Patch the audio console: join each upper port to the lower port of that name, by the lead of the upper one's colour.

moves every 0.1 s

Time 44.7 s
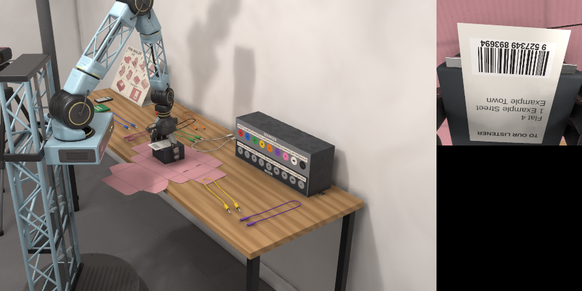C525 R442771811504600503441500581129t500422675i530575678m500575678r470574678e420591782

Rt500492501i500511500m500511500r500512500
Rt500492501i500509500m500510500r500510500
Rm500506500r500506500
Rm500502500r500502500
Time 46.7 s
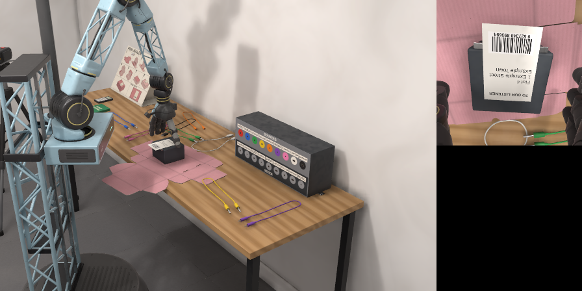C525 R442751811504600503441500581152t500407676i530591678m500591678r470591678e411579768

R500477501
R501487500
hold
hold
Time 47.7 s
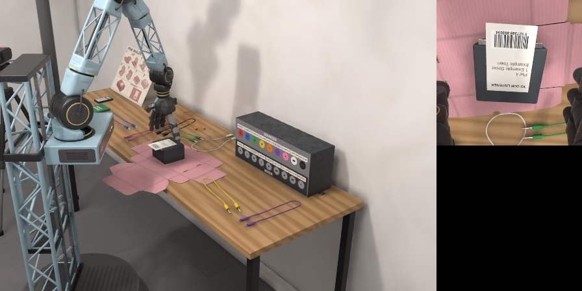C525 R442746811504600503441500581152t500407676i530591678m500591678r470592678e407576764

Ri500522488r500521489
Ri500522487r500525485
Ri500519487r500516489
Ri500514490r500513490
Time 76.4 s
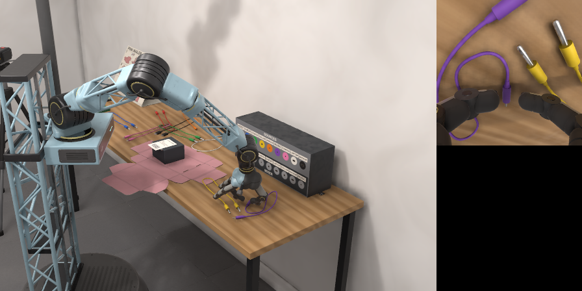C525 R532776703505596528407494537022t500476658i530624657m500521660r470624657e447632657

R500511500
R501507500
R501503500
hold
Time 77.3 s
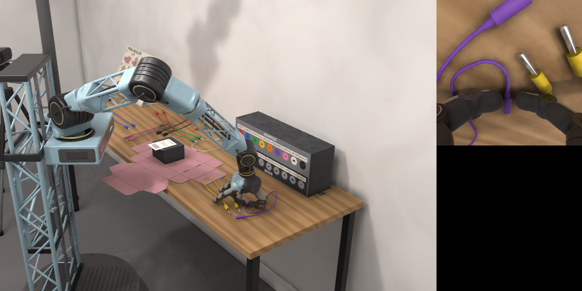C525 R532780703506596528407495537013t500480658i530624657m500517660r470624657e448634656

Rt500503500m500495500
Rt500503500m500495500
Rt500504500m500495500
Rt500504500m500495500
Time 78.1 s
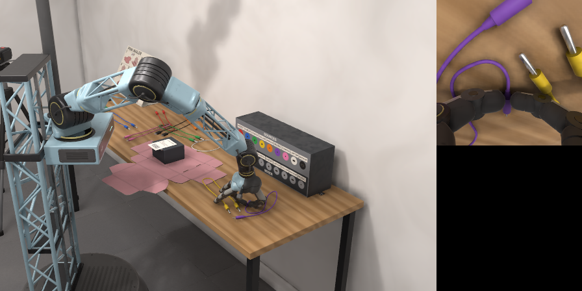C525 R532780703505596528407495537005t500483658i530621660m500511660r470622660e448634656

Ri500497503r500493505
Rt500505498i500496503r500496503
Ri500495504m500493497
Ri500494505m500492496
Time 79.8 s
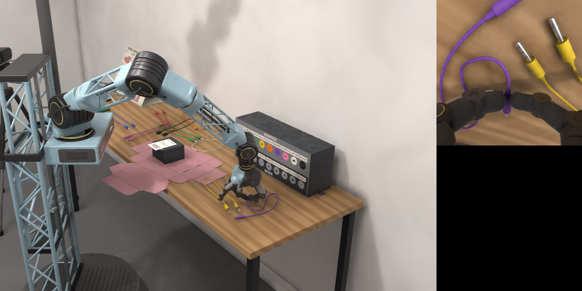C525 R532771703506596527407495537004t500484658i530603672m500511661r470605671e446629657

R500484500t500511494i500493504m500482489r500493503
R500491500i500495503r500494503
Ri500496502r500494503
hold
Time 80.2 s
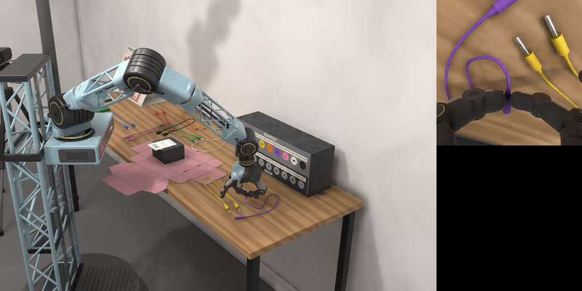C525 R532768703506596527407495537004t500484658i530597675m500511661r470597675e444627657

hold
R503495501500501500500
R507490503500503500500i500499501r500498501
R513484505499506500500
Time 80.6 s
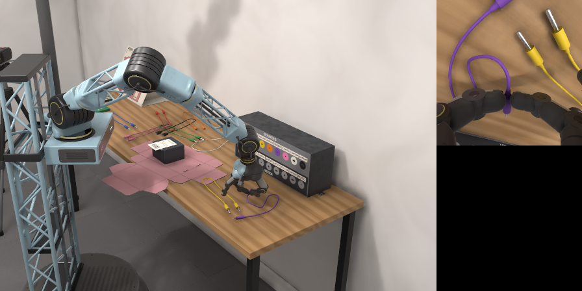C525 R534766703506596527408495540004t500484658i530596676m500511661r470595676e444626658

R520480506499508500500
R530479509499511499500
R537481512499513499500
R544487514499514499500
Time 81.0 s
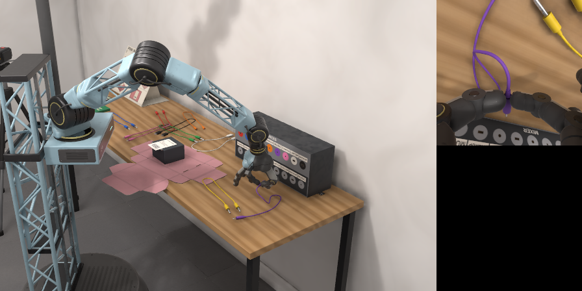C525 R544759707510596525415496552004t500484658i530595676m500511661r470595677e448623665

R546494514499514499500
R544502513499513499500
R540507512498513499500
R534512511498511499500
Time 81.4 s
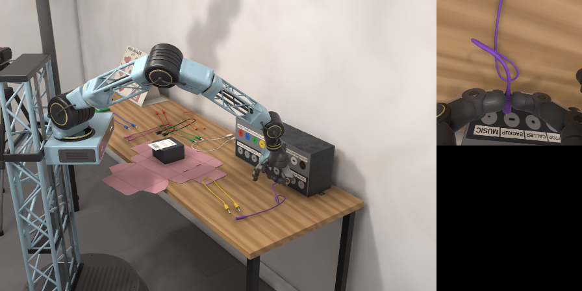C525 R563758712515597521426496567004t500484658i530595677m500511661r470594677e458628676

R528516509499510499500
R519518505499508499500
R513517503499507499500
R507513502
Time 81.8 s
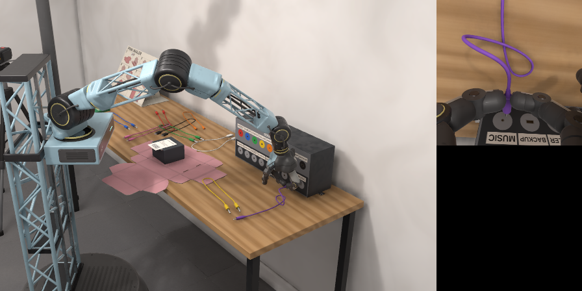C525 R572766715518597518436498577004t500484658i530595677m500511661r470594677e465634683

R505508502500503499500
R502504500
hold
hold
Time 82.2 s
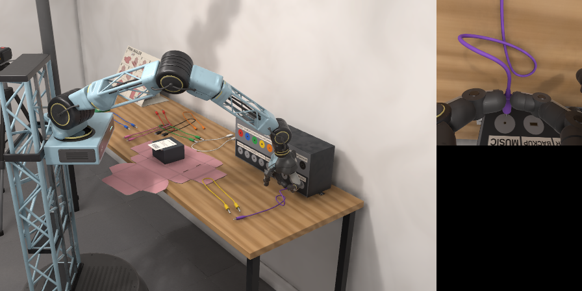C525 R573767715519597518437498578004t500484658i530595677m500511661r470594677e466636684

hold
R503500502499500501500t500513492m500479486r500501499
R507500505498500502500t500516490m500475482
R512501508498499502500m500474482
R513501509498499502500m500475483r500499500
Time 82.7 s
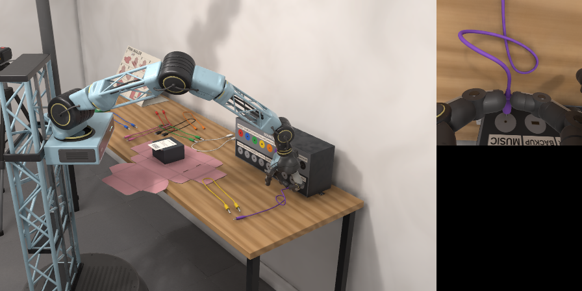C525 R575767717517597516437498578004t500484658i530595677m500511661r470595676e468638687

R511502508498500502500t500512493i500497501m500480487r500497502
R508503507t500509495i500496501m500485491r500495502
R506504505t500508495i500498501m500486491r500498501
R505503503
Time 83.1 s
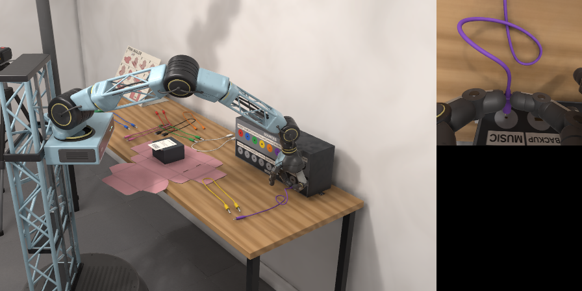C525 R579769719515598514437498578004t500484658i530592677m500511661r470591678e471642691

R504502503i500502499r500502499
R504501503
R503500503
R503499503
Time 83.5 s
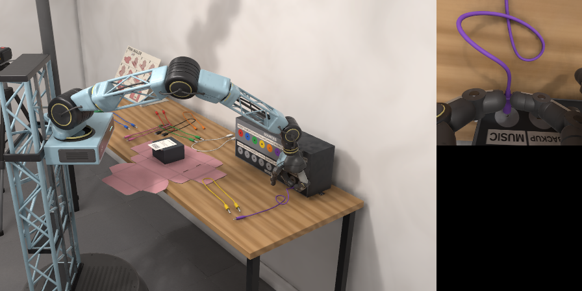C525 R581769721515598514437498578004t500484658i530593677m500511661r470593677e472643692

R503499502
R502499501t500509495i500501500m500485491r500501500
R502500501t500511494m500482489
R502501501t500512493m500480487r500501500
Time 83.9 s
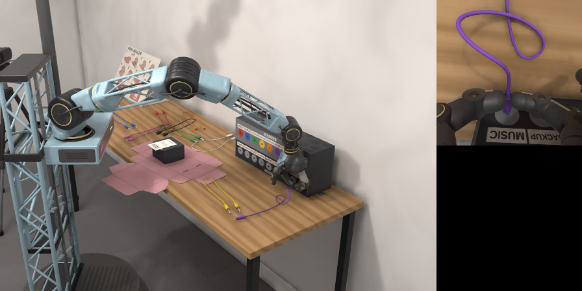C525 R581769721515598514437498578004t500484658i530594676m500511661r470594677e472644693

Rt500514492m500477485
Rt500515491m500475483
R502499502t500517489m500473480
Rt500516490
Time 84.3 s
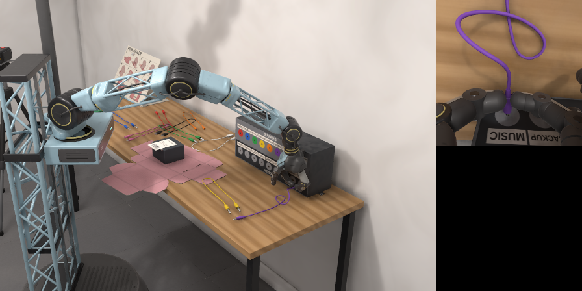C525 R581769721515598514437498577004t500484658i530594677m500511661r470594677e472644693

hold
R502499502500500500500
hold
hold
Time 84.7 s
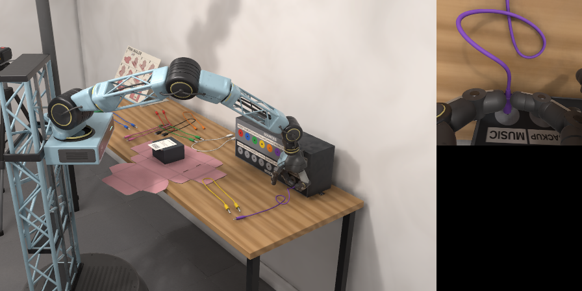C525 R582769721515598514437498577004t500484658i530594677m500511661r470594677e473644693

hold
R502499502
hold
R503500502
R502500502
R501500501t500513493m500479486
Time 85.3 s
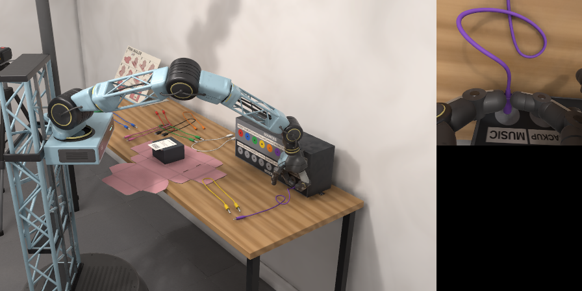C525 R582769721514598514436498577004t500484658i530594677m500511661r470595676e473645693

Rt500504498m500492496
R500500500t500499500m500500501
Rm500501500
Rt500499500
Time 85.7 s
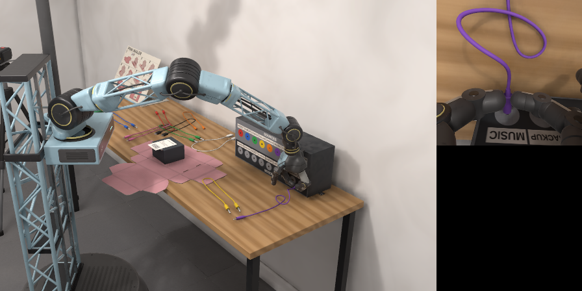C525 R582770721515598514436498577005t500483658i530594677m500512662r470594676e473645693

Rt500498500m500502499
R499500500500500500500t500496500m500503500
R497503499500499497500t500493499i500510495m500508499r500507497
R494505498500498495500i500517491m500508499r500514492
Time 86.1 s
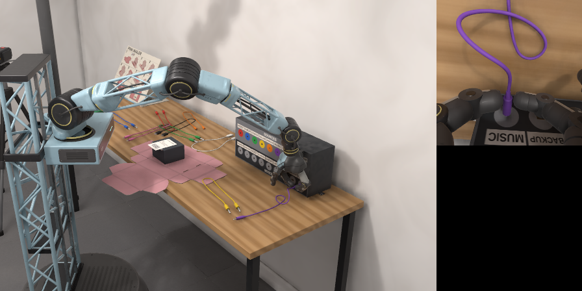C525 R581770721517598515435500576014t500479658i530599675m500517661r470598675e472644692

R492505497500497495500t500497500i500517490m500506499r500519489
R493504498500497496500t500499500i500516489r500517489
R497503499i500514489r500515489
Ri500512491r500512491
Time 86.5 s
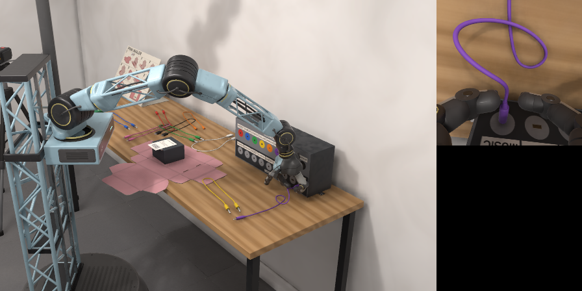C525 R579772720521597515433503574021t500477658i530619662m500521660r470618662e470641689

R500500500500500499500
Ri500504497
Rr500501499
Rt500502500m500498500
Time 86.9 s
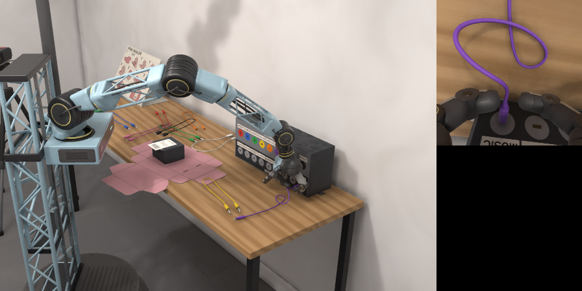C525 R579772720522596515433503574021t500477658i530625657m500521660r470624657e470641689

Rt500505500m500495500
R501500500m500495500
Rt500504500m500495500
R501500500t500503500m500495500
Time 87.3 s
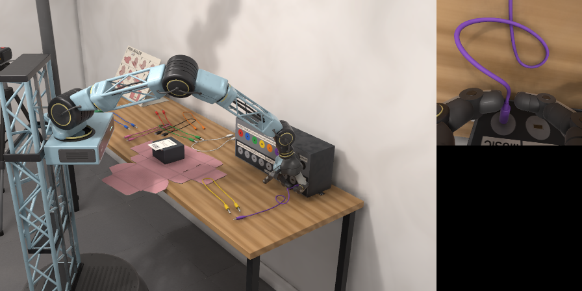C525 R579772720522596515433503574011t500481658i530625657m500516660r470622659e470641689

Rt500503500m500495500
Rt500503500m500495500
Rt500504500m500495500
Rt500504500m500495500
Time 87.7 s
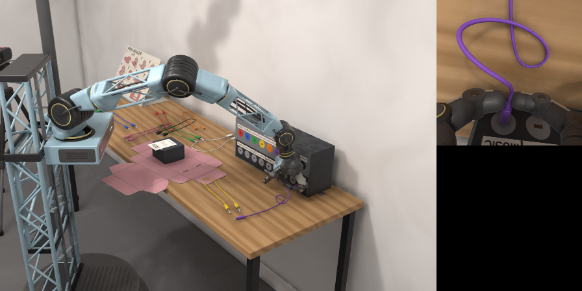C525 R579772720522596515433503574003t500484658i530625657m500511661r470622659e470641689

R500500501t500500499m500499499
R501500502t500507495i500498502m500487492r500500499
R502500504t500514491i500494505m500477484r500497502
R504500505t500519488i500491508m500470478r500494505
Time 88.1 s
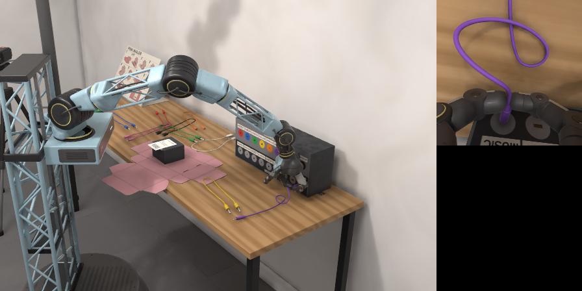C525 R580772721522596515433503574000t500486656i530621660m500508659r470617664e470641690

R506501506i500492507r500494505
R508501507i500492506m500472480r500495504
R508500508i500492506m500473481r500495503
R508499510t500516491i500494504r500496503
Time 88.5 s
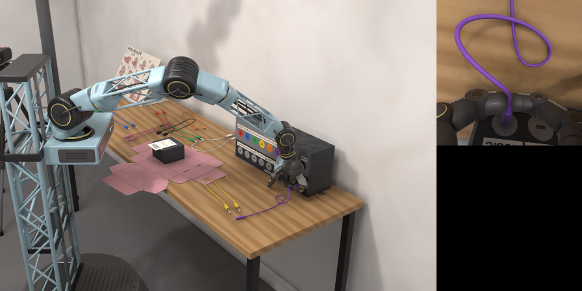C525 R580773720522596515433503575000t500488655i530609669m500507657r470610669e471643690

Ri500498501
R508498510r500496502
Ri500502499r500498501
R507498511
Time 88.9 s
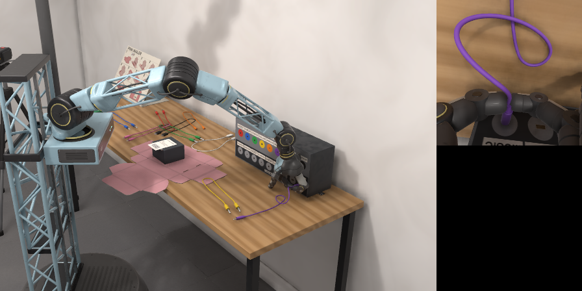C525 R581773721522596515434503575000t500488655i530604673m500507657r470603673e471643690

R507498511
R506499510499499501500
R505499509
R505500508
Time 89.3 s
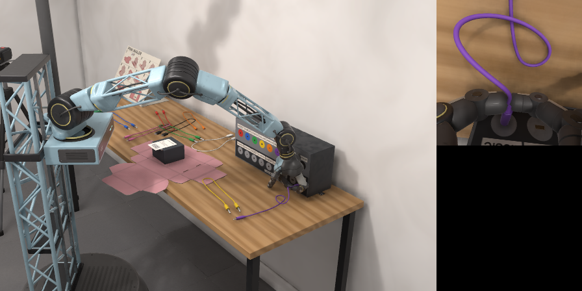C525 R580773721522596515433503575000t500488655i530607671m500507657r470603674e471642690

R505500508
R506500508
R507500509
R508499510
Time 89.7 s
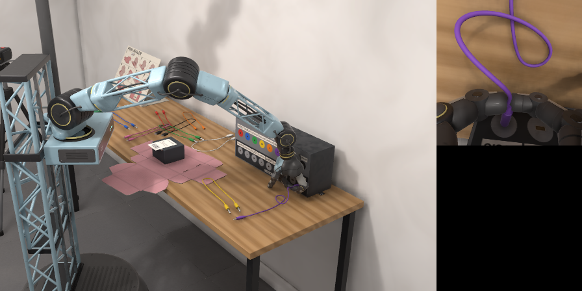C525 R581773721522596515433503574000t500488654i530607671m500507657r470603674e471643690

R508497510
hold
hold
R505497508
R502497506t500515492m500474483r500506496
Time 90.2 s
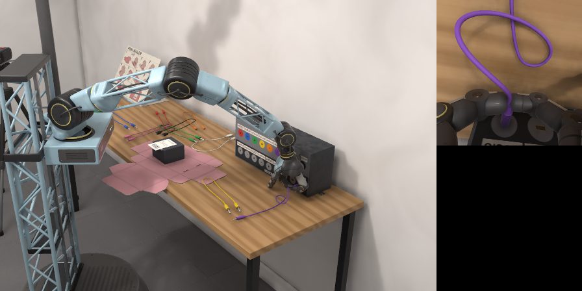C525 R581773721522596515433503574000t500488654i530607671m500507657r470603674e471643690

R500497504t500509495i500505496m500483489r500510494
R499497503t500498500i500509493m500500498r500517488
R499497503t500490503i500517486m500512502r500513491
Rt500490503i500518486m500515503r500514489
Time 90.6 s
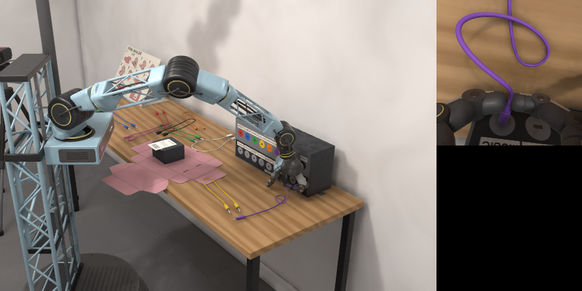C525 R580773721521596515433503574006t500483656i530613667m500512658r470617664e471642690

Rt500490503m500515503r500507494
R500499500t500493502m500507502r500506494
R499499498t500496501i500504496m500501501r500503497
R498498497t500500499m500499500
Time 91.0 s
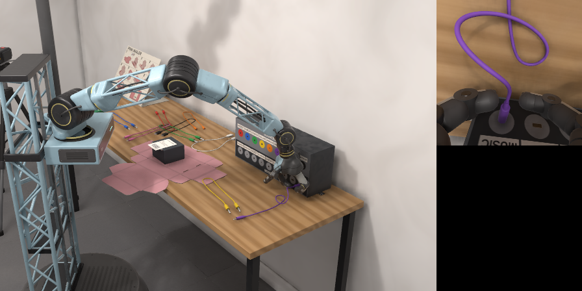C525 R580772721521597515433503574023t500475658i530623658m500522661r470624658e471642690

R498497498t500502500
R498497499t500502500i500504497
R498498500i500503497m500499500
R499499501t500501500i500503497
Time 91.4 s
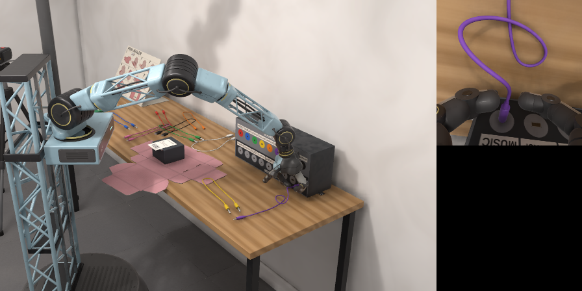C525 R579771721521597515433503574021t500477658i530624658m500521660r470624657e470640690

hold
hold
R501501500
hold
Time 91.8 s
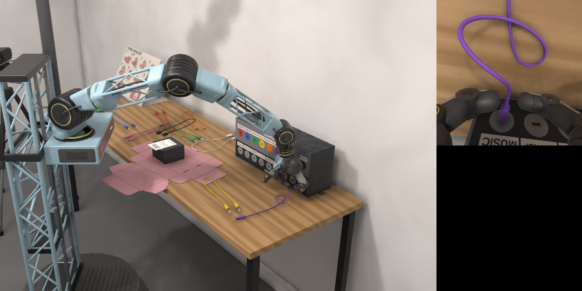C525 R579771721521597515433503574020t500477658i530625657m500520660r470624657e470641690

R501502500
R501501500
hold
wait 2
Rt500503500m500496500
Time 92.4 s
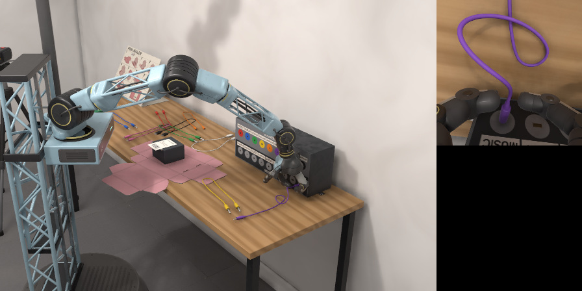C525 R580772721521597515433503574020t500477658i530625657m500520660r470624657e470641690

R500499501t500505500m500495500
Rm500495500
R499499501t500504500m500495500
Rt500504500m500495500
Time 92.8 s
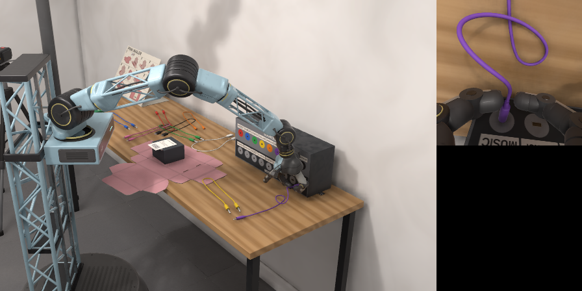C525 R580772721521597515433503574011t500481658i530625657m500515660r470624657e470641690

Rt500504500m500495500
Rt500499499m500495499
R500500500m500495500
Rt500504497i500498502m500493496r500498502
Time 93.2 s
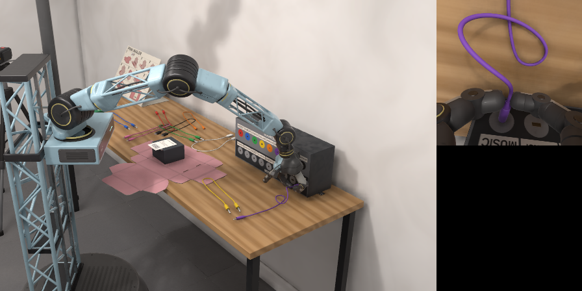C525 R579772721521597515433503574005t500482658i530625657m500510660r470624657e470641690

R501501500t500510495i500493506m500487492r500493506
R503501501t500511495m500487492
R505502502i500492506r500492506
R506501505t500510495i500492506m500486491r500492506
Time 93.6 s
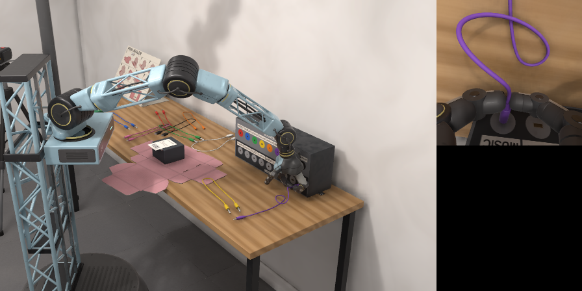C525 R580772721521597515433503574000t500485657i530618663m500508659r470618663e471642690

R507501507t500512494i500492506m500483489r500492506
R507501508t500513493i500492505m500480487r500492505
R507502509t500515492i500492505m500478485r500492505
R507502510t500516491i500492505m500475483r500492505
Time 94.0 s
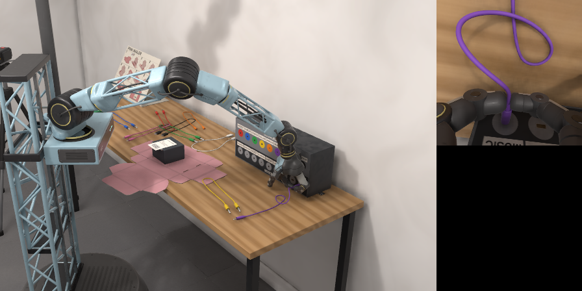C525 R581773721521597515433503574000t500486656i530608669m500508658r470608669e471643691

R507500510t500517490i500492505m500473481r500492505
Ri500492505r500492505
R505497508i500494503r500494503
R505496508
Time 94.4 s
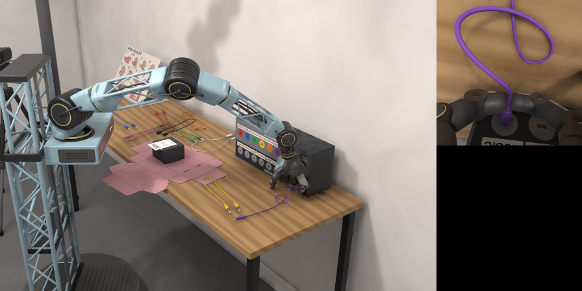C525 R582773722522597515433503575000t500487655i530599675m500508658r470599675e472644691

hold
R505496508i500498501r500498501
R505496507
hold
hold
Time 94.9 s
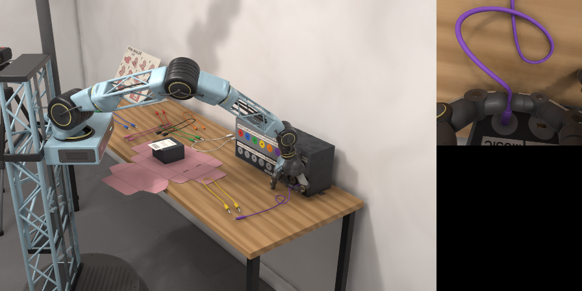C525 R582773722521596515433503574000t500487655i530596676m500508658r470596676e472644691

R503496506
R501496505t500516491m500474482
R500496503t500511494i500507496m500482488r500507496
R499496503t500500499i500520488m500498497r500520488
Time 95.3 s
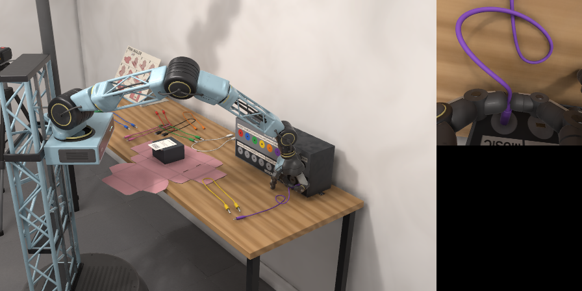C525 R581773722522596515433503574000t500486656i530597676m500508658r470597676e471643691

R499497503t500492502i500521487m500511501r500521487
Rt500491502i500516489m500513501r500519487
R500498502t500491502i500513490m500514502r500513489
Rt500493501m500506501
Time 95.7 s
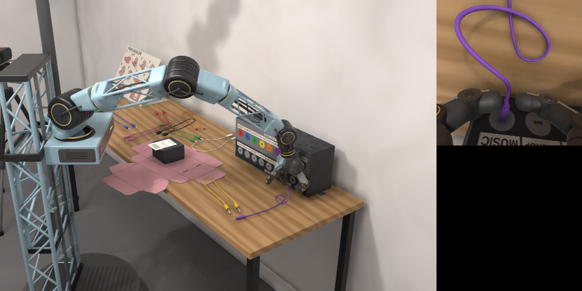C525 R581772722521597515433503574018t500478658i530619662m500520659r470620661e471642691

R499499498t500496500i500506495r500505496
R498498498t500500499m500499500
R498497498t500502500
R498496500i500502498m500499500
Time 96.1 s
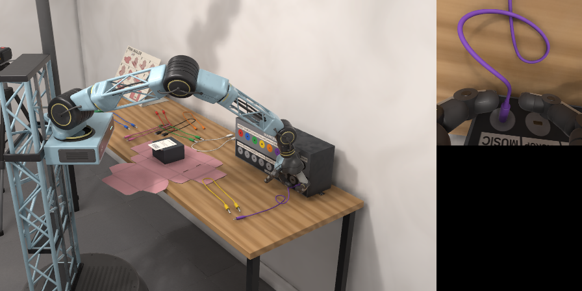C525 R580771722521597515433503574022t500476657i530623659m500521660r470625656e471642691

hold
hold
hold
R499497499
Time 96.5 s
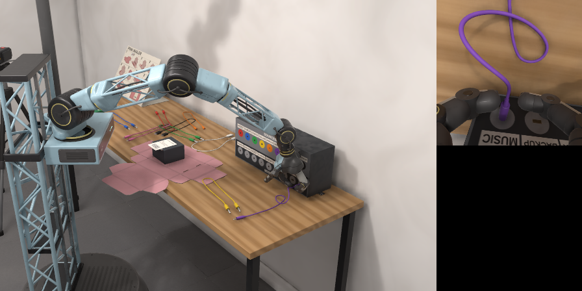C525 R580771721521597515433503574020t500477658i530623659m500521660r470625657e470641690

R497493498t500498500m500502500
R492487498t500497500m500503500
R486484500
R478479502
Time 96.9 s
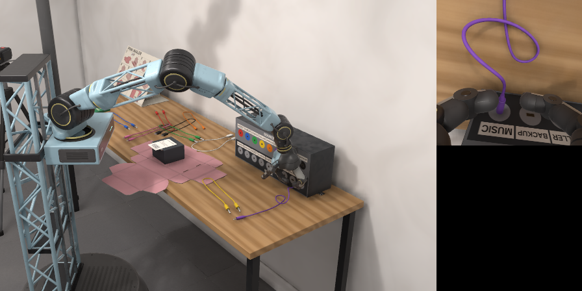C525 R577766721521597515433504574025t500475658i530623659m500523660r470625657e468636689

R470476505
R463475509
R458476512
R456479515500502501500
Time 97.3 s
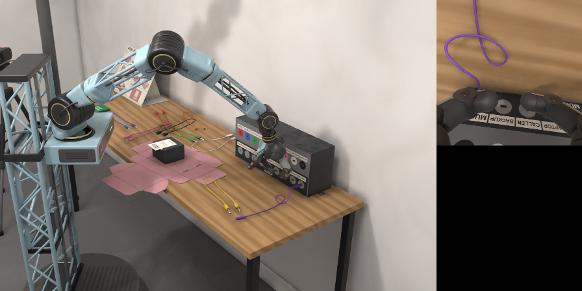C525 R563757724522596515433504574026t500474658i530623659m500524660r470625657e459620689

R457482519500505501500
R460486526500509502500
R462490532501512502500
R464494536501516503500
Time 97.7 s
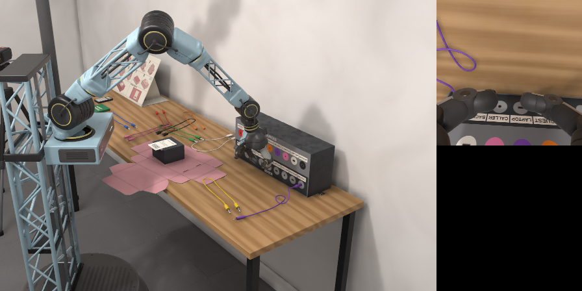C525 R544750736523597512444503583026t500474658i530623659m500524660r470625657e450605698

R465496539500518503500
R466496541500518503500
R466497541501518502500
R466497539501518502500
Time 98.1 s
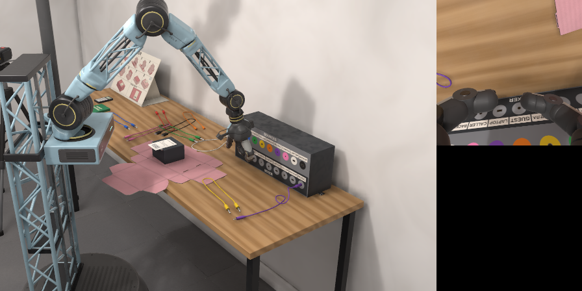C525 R532749750522597508465501594026t500474658i530623659m500524660r470625657e445595718

R467497539501518503500
R468497539501518502500
R467497538501518502500e483489540
R467497538501517502500e483490535
